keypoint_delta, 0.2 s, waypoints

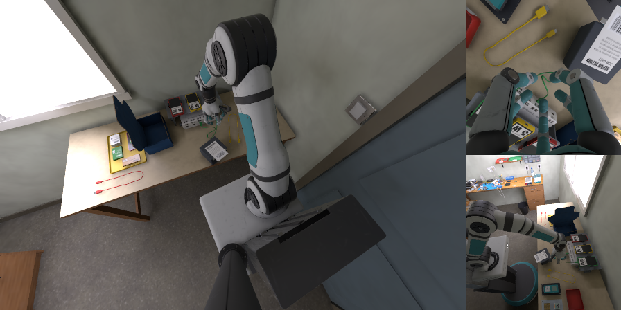R -98 690 588, 7 100 2, -98 7 -20, 44, tips 0 -30 147, 29 -9 147, 18 24 147, -18 24 146, -28 -9 147. Base. Camera 1692, 0 89 46, 100 0 0

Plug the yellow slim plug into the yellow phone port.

R517513491497499521507501491t500500500i500500499m500500500r500500500l500500500 B500500500
